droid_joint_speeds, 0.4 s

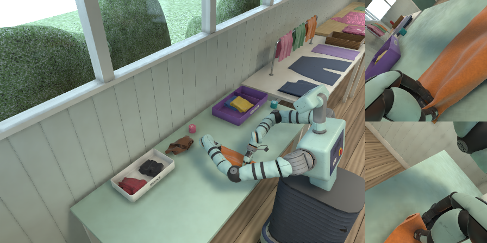R joints 85 17 -71 98 83 -63 27, 378 184 21, 0 5 -100, 3 100 5, 4, tips 13 33 104, 17 50 105, 4 50 105. L joints 67 47 -38 69 129 -94 -37, 598 185 20, 0 -5 -100, -1 100 -5, 4, tips 14 -34 103, 18 -51 105, 4 -50 104. Torso joints 159. Base. Camera -122 1302 1267, 54 -60 -59, -76 -64 -5

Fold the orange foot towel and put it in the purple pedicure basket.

[0.00, 0.00, 0.00, 0.01, 0.00, 0.00, 0.00, 0.83, -0.005, -0.057, 0.018, 0.002, 0.039, 0.011, 0.001, 0.021, 0.005, 0.00, -0.01, 0.00, -0.01, 0.00, 0.00, 0.00, 0.83, -0.004, 0.052, 0.017, 0.003, -0.032, 0.011, 0.000, -0.017, 0.007, 0.000, 0.000, 0.000, 0.000]
